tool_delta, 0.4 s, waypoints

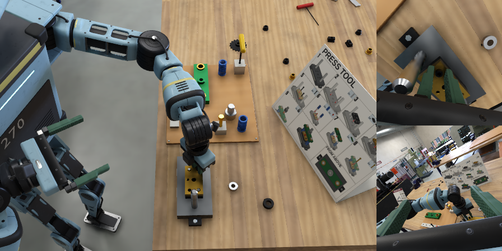R -222 648 411, 83 9 55, 50 33 -80, 110. L 4 1036 565, 1 100 0, 61 -1 -79, 20. Base. Camera 1102, -2 82 57, 100 3 0

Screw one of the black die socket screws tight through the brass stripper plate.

R500500500500500500500 L499500501500500399500 B500500500
